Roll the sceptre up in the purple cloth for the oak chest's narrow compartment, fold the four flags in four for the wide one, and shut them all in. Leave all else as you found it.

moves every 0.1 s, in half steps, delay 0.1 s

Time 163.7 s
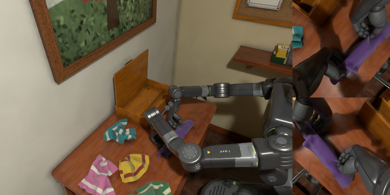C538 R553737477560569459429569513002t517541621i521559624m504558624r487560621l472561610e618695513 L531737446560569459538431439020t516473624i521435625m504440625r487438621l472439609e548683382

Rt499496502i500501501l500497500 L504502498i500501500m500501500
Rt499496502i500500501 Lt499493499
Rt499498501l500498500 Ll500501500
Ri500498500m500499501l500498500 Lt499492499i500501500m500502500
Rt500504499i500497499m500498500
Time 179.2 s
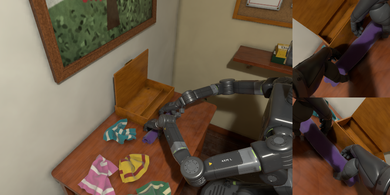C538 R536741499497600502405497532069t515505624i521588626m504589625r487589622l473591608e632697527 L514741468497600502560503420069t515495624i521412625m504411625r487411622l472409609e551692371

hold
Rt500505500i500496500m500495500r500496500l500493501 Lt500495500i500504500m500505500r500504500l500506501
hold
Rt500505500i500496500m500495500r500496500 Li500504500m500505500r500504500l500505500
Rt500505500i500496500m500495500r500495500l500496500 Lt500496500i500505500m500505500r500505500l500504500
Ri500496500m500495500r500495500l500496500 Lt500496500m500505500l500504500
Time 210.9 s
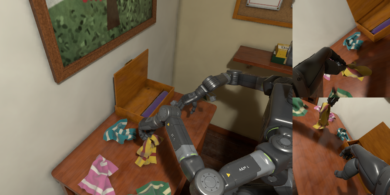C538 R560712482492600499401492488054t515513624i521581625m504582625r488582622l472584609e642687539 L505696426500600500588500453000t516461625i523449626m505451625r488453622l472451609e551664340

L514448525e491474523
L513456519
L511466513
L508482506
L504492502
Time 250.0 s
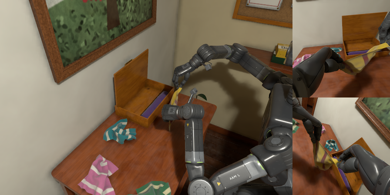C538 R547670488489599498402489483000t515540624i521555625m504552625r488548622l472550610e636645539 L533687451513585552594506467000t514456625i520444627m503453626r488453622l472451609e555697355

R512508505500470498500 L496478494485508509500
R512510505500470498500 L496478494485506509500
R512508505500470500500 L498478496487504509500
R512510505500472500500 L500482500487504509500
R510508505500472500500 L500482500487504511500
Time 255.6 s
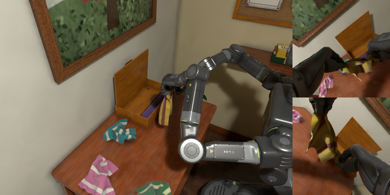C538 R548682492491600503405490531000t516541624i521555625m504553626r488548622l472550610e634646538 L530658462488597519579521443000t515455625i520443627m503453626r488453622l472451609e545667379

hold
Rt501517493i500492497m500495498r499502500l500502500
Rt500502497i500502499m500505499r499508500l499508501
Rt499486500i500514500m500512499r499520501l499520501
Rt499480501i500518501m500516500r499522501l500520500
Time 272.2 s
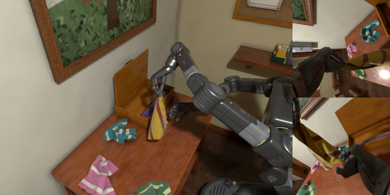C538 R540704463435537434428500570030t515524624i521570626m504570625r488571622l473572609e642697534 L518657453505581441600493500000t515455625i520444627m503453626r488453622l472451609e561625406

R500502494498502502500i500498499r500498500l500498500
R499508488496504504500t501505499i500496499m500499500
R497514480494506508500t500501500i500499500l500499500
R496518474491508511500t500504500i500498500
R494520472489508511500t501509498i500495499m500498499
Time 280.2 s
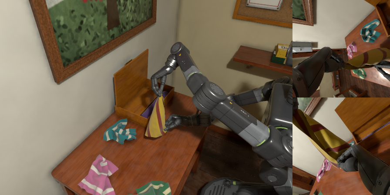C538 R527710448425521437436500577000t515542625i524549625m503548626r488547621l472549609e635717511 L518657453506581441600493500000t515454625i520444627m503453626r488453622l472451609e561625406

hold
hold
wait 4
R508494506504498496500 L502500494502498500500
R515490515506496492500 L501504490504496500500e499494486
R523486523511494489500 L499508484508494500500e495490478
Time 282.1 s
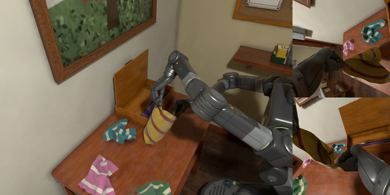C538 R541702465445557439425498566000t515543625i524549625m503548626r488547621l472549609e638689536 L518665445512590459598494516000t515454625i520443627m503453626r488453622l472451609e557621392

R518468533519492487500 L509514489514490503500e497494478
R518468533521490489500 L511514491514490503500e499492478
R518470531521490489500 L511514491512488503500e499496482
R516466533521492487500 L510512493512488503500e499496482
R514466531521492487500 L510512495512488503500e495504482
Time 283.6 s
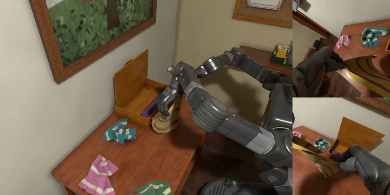C538 R550679488477595478413490548000t515543624i524550626m503548626r488547621l472549609e638652541 L525676443512599493590492543000t515454625i520443627m503452626r488453622l472451609e555621379

R502488504 L504500500
R502494502502500500500
hold
hold
L502498498
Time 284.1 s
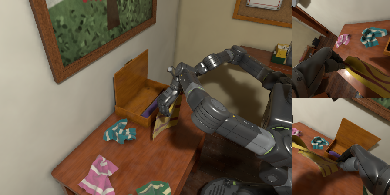C538 R550676490480596483412490547000t515543624i524550626m503548626r488547621l472549609e637649541 L525677443512599496589491545000t515454625i520443627m503452626r488453622l472451609e555621379

L502498498500498502500
hold
hold
hold
hold
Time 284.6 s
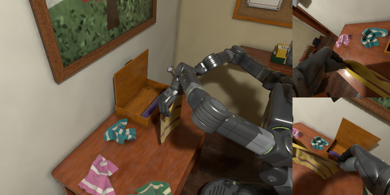C538 R550676490480596483412490547000t515543624i524550626m503548626r488547621l472549609e637649541 L525677443511599496589492546000t515454625i520443627m503452626r488453622l472451609e555621379

hold
hold
hold
hold
hold
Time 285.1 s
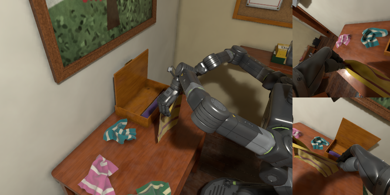C538 R550676490480596483412490547000t515543624i524550626m503548626r488547621l472549609e637649541 L525677443511599496589492546000t515454625i520443627m503452626r488453622l472451609e555621379

hold
hold
hold
hold
hold
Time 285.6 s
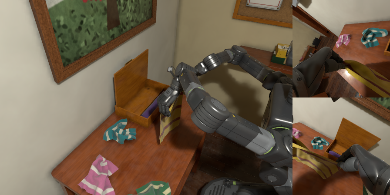C538 R550676490480596483412490547000t515543624i524550626m503548626r488547621l472549609e637649541 L525677443511599496589492546000t515454625i520443627m503452626r488453622l472451609e555621379

hold
hold
hold
hold
hold
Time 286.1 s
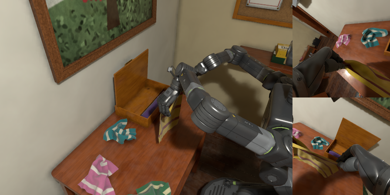C538 R550676490480596483412490547000t515543624i524550626m503548626r488547621l472549609e637649541 L525677443511599496589492546000t515454625i520443627m503452626r488453622l472451609e555621379

hold
hold
hold
hold
hold
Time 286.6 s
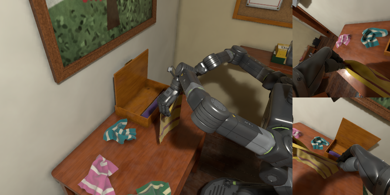C538 R550676490480596483412490547000t515543624i524550626m503548626r488547621l472549609e637649541 L525677443511599496589492546000t515454625i520443627m503452626r488453622l472451609e555621379

hold
hold
hold
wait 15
R510500497502500500500 L510498497
R520502495 L518500493
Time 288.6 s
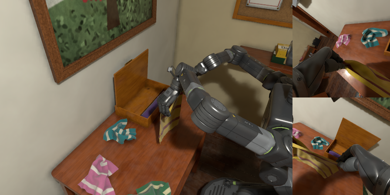C538 R550676490480596483412490547000t515543624i524550626m503548626r488547621l472549609e637649541 L526677443511599496589492546000t515454625i520443627m503452626r488453622l472451609e555621379

R530502494502500498500 L531502492
R539502492504500498500 L537502490
R541502490504500498500 L541504490
R541504490 L541504488e504492492
R541504492502500498500e516492507 L541504488e512478493
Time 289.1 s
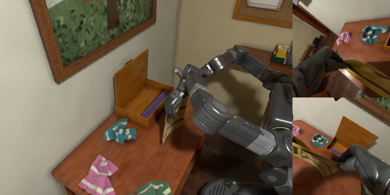C538 R558677488480597486412489547000t515543624i524550626m503548626r488547621l472549609e640649542 L534678442511599496589492546000t515454625i520443627m503452626r488453622l472451609e555620377

R543504491504500498500 L541504490e516472495
R543502491504500498500 L541502490e512480497
R543504493504500496500 L541504488e506490494
R535510492 L535510490e502496496
R528518494502500498500 L526518494
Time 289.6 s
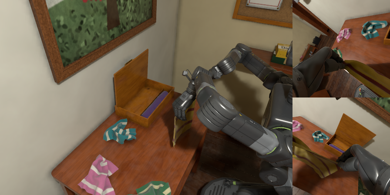C538 R569679486482598489412489546000t515543624i524550626m503548626r488547621l472549609e644648544 L544679439511599496589492546000t515454625i520443627m503452626r488453622l472451609e558615375

R514530499 L512530499
R500536504 L500536502
R488534507 L488534505
R481530511 L479532509
R475524513 L475524513
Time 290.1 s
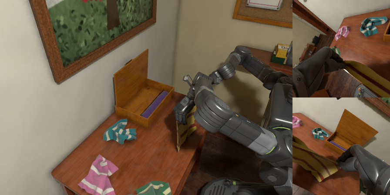C538 R570687487483598489412490547000t515543624i524550626m503548626r488547621l472549609e645652545 L545688440511599496589492546000t515454625i520443627m503452626r488453622l472451609e556618377

R471522514 L473522512
R473520514 L471520514
R473522514 L471522514
R473522514 L471522512
R473524514e494508498 L473524512
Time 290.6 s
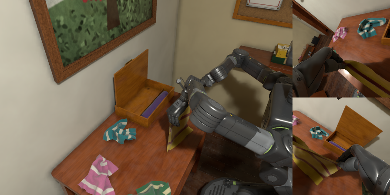C538 R562694491483598489412490546000t515543624i524550626m503548626r488547621l472549609e644656545 L537694444512599496589492546000t515454625i520443627m503452626r488453622l472451609e554623381

R473524514 L475524513
R473524514 L475524513
R475524513 L473524512
R475524513 L473526512
R475522514 L475524513
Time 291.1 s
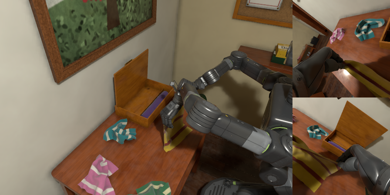C538 R555701495483598489412490546000t515543624i524550626m503548626r488547621l472549609e642660544 L530701448511599496589492546000t515454625i520443627m503452626r488453622l472451609e552628385

R475524513 L475524511
R475524513 L473524512
R473524512 L473526512
R475524514 L475524513
R475524513 L475522511
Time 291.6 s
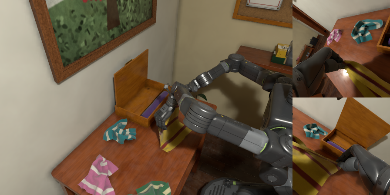C538 R547708499483598489412490546000t515543624i524550626m503548626r488547621l472549609e640664543 L523709452512599496589492546000t515454625i520443627m503452626r488453622l472451609e551634390

R479518511 L479518509
R488512507 L486514505
R496504504 L494506502
R500500500
hold
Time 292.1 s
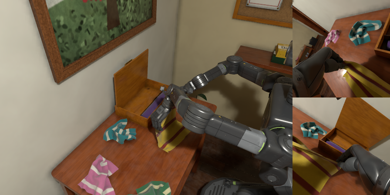C538 R543712501483598489412489546000t515543624i524550626m503548626r488547621l472549609e638666542 L518713454511599496589492546000t515454625i520443627m503452626r488453622l472451609e550638393

hold
L500498498
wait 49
R506500494502502500500e496494498 L502500496
R511504489504504502500 L504504492502500498500
R517506481506506502500 L505510488
R523512477506508502500 L505514486504500498500
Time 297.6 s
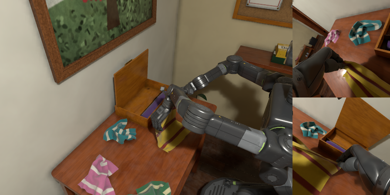C538 R544713500482598491413488548000t515543624i524550626m503548626r488547621l472549609e638666541 L519713454512599496589491546000t515454625i520443627m503452626r488453622l472451609e550639392

R524512475508508502500 L507516486
R524512475508508502500 L507514486504498498500
R526512474506508502500 L505514486
R526512474506508502500 L507514486502498498500
R524514475508506502500 L507516486502498498500
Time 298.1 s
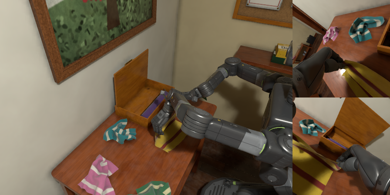C538 R550716494479598498417483553000t515543624i524550626m503548626r488547621l472549609e636669540 L520718451513599500588489546000t515454625i520443627m503452626r488453622l472451609e548640388

R523514477508506502500e485508489 L507514486504498498500
R524516475506508502500e483508487 L509516485504498498500
R521516477506508502500 L511518485504498500500
R521522477508506502500 L513520485504496500500
R521522479508504502500 L515520485504496500500
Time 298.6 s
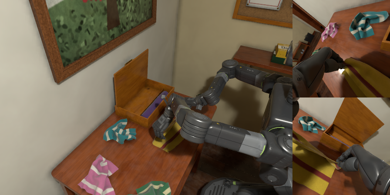C538 R555721489477597505421478557000t515543624i525550626m503548626r488547621l472549609e632672537 L522722447514599503587486547000t515454625i520443627m503452626r488453622l472451609e547642385

R519522479506506502500 L515518485502496500500e498502494
R519520481506506502500 L515518485502496500500
R519522481508506502500 L515518487504496500500
R519522479508506502500 L515520485504496500500
R519524479506506502500e481516479 L513522485504494498500
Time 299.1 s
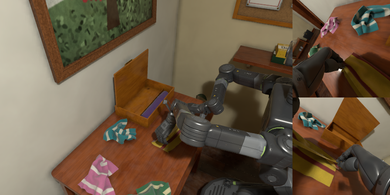C538 R560727484475596512425472560000t515543624i525550626m503548626r488547621l472549609e627677533 L525728444514599506585485550000t515454625i520443627m503452626r488453622l472451609e547644382

R519524481506506500500 L513522487
R517526483508506502500 L513522489502496498500
R515528485508506502500 L513524489502496498500
R515530487508504502500 L511528489502496498500
R513526489508504504500 L509528491502496498500
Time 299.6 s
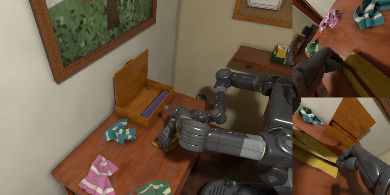C538 R564734479474594520429467562000t515543624i524550626m503548626r488547621l472549609e623683527 L528735441515598510583482553000t515454625i520443627m503452626r488453622l472451609e546647379

R511524491506504502500 L508522493502496498500
R508516493504504502500 L506514494
R506508496 L504506498
hold
hold
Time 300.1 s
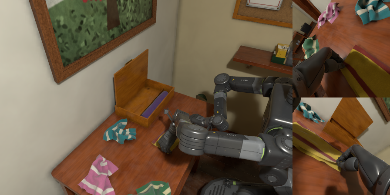C538 R566740477472593525431463562000t515543624i524550626m503548626r488547621l472549609e621688523 L530740439516598511581480555000t515454625i520443627m503452626r488453622l472451609e545651378

hold
hold
hold
L502496502
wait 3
Rt502518492i495489495m502495496r500502500l500501500 Lt503480492i500516494m502505497r500498500l500499500
R504498500t501506496i497498498m501503498r499508501l500506501 L500498498t501495497i501506497m501496499r499492501l499493501
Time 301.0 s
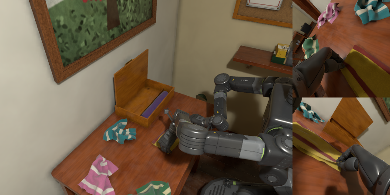C538 R566740477472593525431463562000t515543624i524550626m503548626r488547621l472549609e621688523 L530740439516598511581480555000t515454625i520443627m503452626r488453622l472451609e545651378

Rt500491500i498509500m501513499r500512500l499514501 L500498496t501511500i501493500m501487500r500486500l499487500
R504496498t500485501i499511500m500514500r500516501l500515500 L498498496t500516500i501492499m500487500r500482501l500485500
R504496498t500483501i498513499m500514499r501511500l500510500 L498496496t499520499i500492498m500485499r500489500
R504496498t500490501i499509500m500507500r500507500l501506499 L500496496t499512500i500496499m500492500r500494500l501493500
R504496498t500497500i500503500m500502500 L500496496t500505500m500496500r500499499
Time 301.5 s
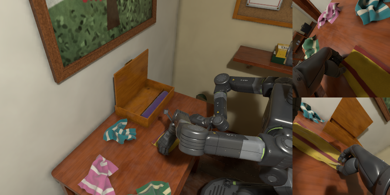C538 R567739477472593525431463562019t515530624i521563625m504565625r488564622l472565610e621688523 L529740439516598511581480555018t515469624i521436625m504437625r487435622l472435610e545651378

hold
Rl500501500 Lt500499500m500501500
hold
R504498500 L502498500
hold
hold
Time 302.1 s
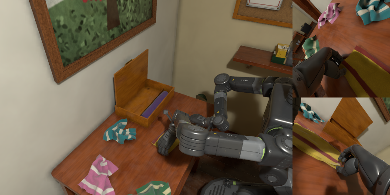C538 R567739477472593525431463562021t515529624i521565626m504565625r487565622l472567609e621688523 L529740438516598511581480555021t515471624i521435625m504435625r487435621l473433610e545651377

R508496496e498492500 L500496494
R516492495498498498500 L497494490500502500500
R522484493496492494500 L493492482498504502500
R524476495493488490500 L489492477498504504500
R520468503491482487500 L489486479498506506500
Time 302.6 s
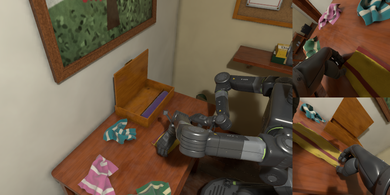C538 R571737476474594522428466560021t515529624i521565626m504565625r487565622l472567609e622686524 L528739435516598510582481554021t515471624i521435625m504435625r487435621l473433610e545650375

R513464509489476485500 L491480481496510506500e503478486
R505466512491472485500 L493476484496512508500
R501472512493470488500 L493474488496512508500
R497480510496468492500e536460536 L495472490496512506500
R496486508498466494500 L493472490498512506500e501498478
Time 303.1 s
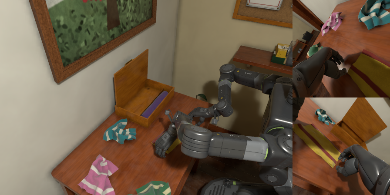C538 R573730478482598510412480544021t515529624i521565626m504565625r487565622l472567609e630677534 L525734431511599506588488546021t515471624i521435625m504435625r487435621l473433610e546645371

R494490508500466494500 L493474488498516506500e500508466
R492492507500468494500 L493476488498518506500
R489492509500468496500 L491476489500520506500
R489494509500466496500 L491478489500522504500
R491494509500466494500 L491480489500524502500
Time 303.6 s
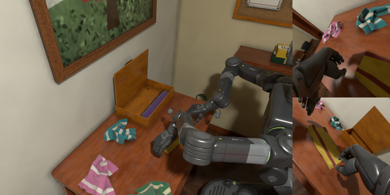C538 R570728480485599505402484515021t515529624i521565626m504565625r487565622l472567609e639669542 L522728428506600503595493532021t515471624i521435625m504435625r487435621l473433610e546644364

R491492509500466494500 L491480489500526502500
R490492507500468496500e517468511 L491480489500524502500
R489492509500468496500e515468509 L491480489500524504500
R492492507500466494500 L491480489500524504500
R491492509500466494500 L493480490502524502500
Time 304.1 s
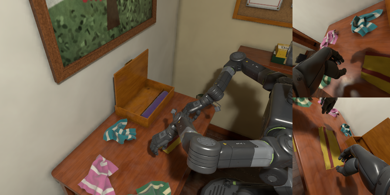C538 R567727482489599502402490484021t515529624i521565626m504565625r487565622l472567609e644662545 L519723425505600501599495509021t515471624i521435625m504435625r487435621l473433610e548642355

R489492509500466494500 L491480489502524502500e509514456
R490492507500468496500 L491480489500524502500
R490492507500466496500 L491480487500524504500
R491492509500466494500 L491478489500524504500
R489492509500468494500 L493480490500524502500
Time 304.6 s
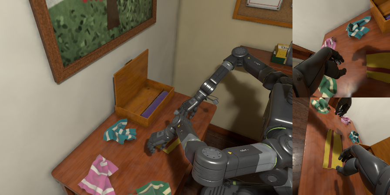C538 R565725484494600500411495454021t515529624i521565626m504565625r487565622l472567609e645654545 L516718422502600500599498487021t515471624i521435625m504435625r487435621l473433610e551643345

R489492509502468496500 L491480489500524502500
R490492507502466496500e486500493 L491480489502524504500
R492492507500466494500e488510495 L493480492502524504500
R494494506500472496500 L495482492500520502500
R498496504500480498500 L494486494500514502500
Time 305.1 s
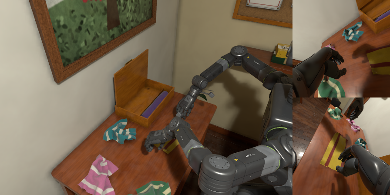C538 R561724486499600500428499431021t515529624i521565626m504565625r487565622l472567609e642651543 L513714420500600500594500466021t515471624i521435625m504435625r487435621l473433610e554643337

R500496502500490498500
L502496500500502500500
hold
hold
R500506498t500498500i500503500m500502500r500503500l500503500
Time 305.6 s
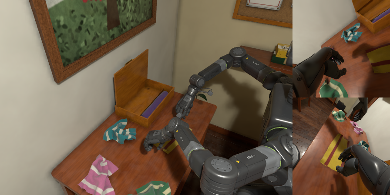C538 R561723487500600500433500426021t515529624i521565626m504565625r487565622l472567609e641654543 L512713419500600500592500461021t515471624i521435625m504435625r487435621l473433610e555643335

R496514494t500492500i500508500m500508500r500508500l500508500
R493522490t500491500i500509500m500509500r500509500l500509500
R491528489
R491532487
R491532487
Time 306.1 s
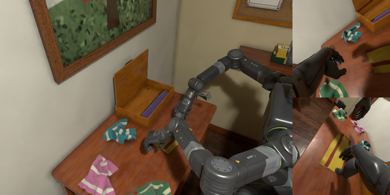C538 R559729484500600500433500426038t515520624i521574626m504574625r487574622l472576609e638656542 L512713419500600500592500461021t515471624i521435625m504435625r487435621l473433610e555643335

R491532487
R493534490e481516489
R496536494e487516491
R500534498e490518493
R502528500e494516496
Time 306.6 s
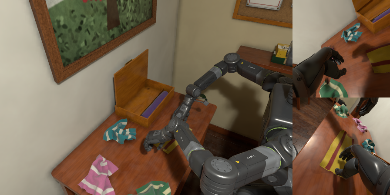C538 R557739482500600500433500426039t515520624i521574626m504574625r487575622l472576609e633661539 L512713419500600500592500461021t515471624i521435625m504435625r487435621l473433610e555643335

R502522500
hold
hold
hold
Rt500504500i500497500m500497500r500497500l500497500
Rt500506500i500494500m500495500r500495500l500495500
